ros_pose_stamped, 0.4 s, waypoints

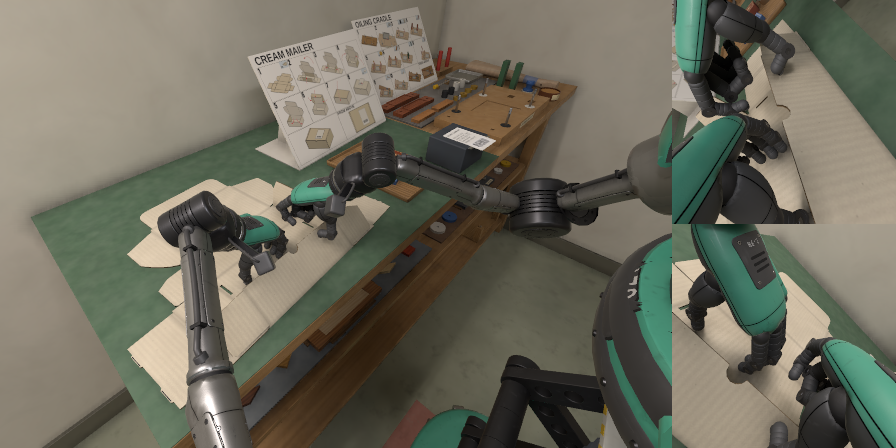R 549 -49 49, 12 3 -99, 97 19 12, 29, tips 14 17 107, 16 78 108, 6 44 74, -10 40 66, -21 39 60. L 578 45 17, 17 1 -99, -7 100 0, 64, tips 13 -9 124, 20 -87 124, 4 -88 125, -12 -89 121, -28 -90 109. Base. Camera 213 290 477, 47 -60 -65, -79 -61 -1
right_pose: {position: {x: 0.5492, y: -0.0493, z: 0.0493}, orientation: {x: 0.635, y: 0.770, z: 0.048, w: 0.038}}
right_gripper: {position: 0.0289}
right_thumb: {thumb_x: 0.0143, thumb_y: 0.0169, thumb_z: 0.1065}
right_index: {index_x: 0.0162, index_y: 0.0781, index_z: 0.1076}
right_middle: {middle_x: 0.0061, middle_y: 0.0435, middle_z: 0.0744}
right_ring: {ring_x: -0.0099, ring_y: 0.0402, ring_z: 0.0660}
right_little: {little_x: -0.0215, little_y: 0.0390, little_z: 0.0599}
left_pose: {position: {x: 0.5783, y: 0.0450, z: 0.0172}, orientation: {x: -0.036, y: 0.996, z: 0.002, w: 0.085}}
left_gripper: {position: 0.0639}
left_thumb: {thumb_x: 0.0135, thumb_y: -0.0085, thumb_z: 0.1244}
left_index: {index_x: 0.0195, index_y: -0.0872, index_z: 0.1243}
left_middle: {middle_x: 0.0042, middle_y: -0.0877, middle_z: 0.1252}
left_ring: {ring_x: -0.0122, ring_y: -0.0891, ring_z: 0.1215}
left_little: {little_x: -0.0279, little_y: -0.0904, little_z: 0.1087}
base: {forward: 0.0000, left: 0.0000, turn_left: 0.000}

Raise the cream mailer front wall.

right_pose: {position: {x: 0.5683, y: -0.0510, z: 0.0326}, orientation: {x: 0.652, y: 0.757, z: 0.039, w: 0.024}}
right_gripper: {position: 0.0277}
right_thumb: {thumb_x: 0.0141, thumb_y: 0.0178, thumb_z: 0.1055}
right_middle: {middle_x: 0.0061, middle_y: 0.0435, middle_z: 0.0745}
right_ring: {ring_x: -0.0101, ring_y: 0.0402, ring_z: 0.0653}
right_little: {little_x: -0.0212, little_y: 0.0390, little_z: 0.0600}
left_pose: {position: {x: 0.5781, y: 0.0492, z: -0.0047}, orientation: {x: -0.035, y: 0.996, z: 0.013, w: 0.076}}
left_gripper: {position: 0.0664}
left_thumb: {thumb_x: 0.0155, thumb_y: -0.0066, thumb_z: 0.1239}
left_index: {index_x: 0.0205, index_y: -0.0870, index_z: 0.1257}
left_middle: {middle_x: 0.0043, middle_y: -0.0871, middle_z: 0.1253}
left_ring: {ring_x: -0.0123, ring_y: -0.0889, ring_z: 0.1215}
base: {forward: -0.0003, left: -0.0001, turn_left: 0.000}
